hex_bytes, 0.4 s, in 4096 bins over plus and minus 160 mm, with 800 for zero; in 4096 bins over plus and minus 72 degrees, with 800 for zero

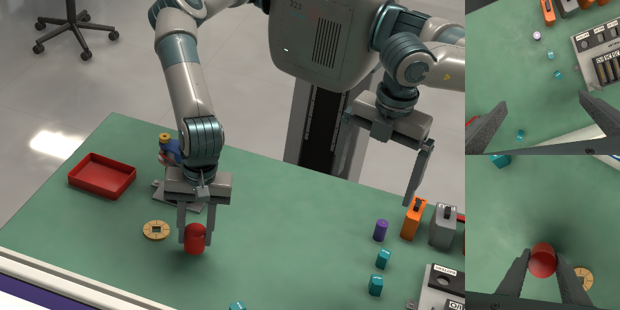R 0 1003 995, 0 100 0, -100 0 5, 44. L 320 786 945, -1 100 0, 83 0 -56, 128. Camera 1051, 5 62 79, 100 -8 0

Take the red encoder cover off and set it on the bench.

7FE80287D800802807BCE8007FF800800800800000
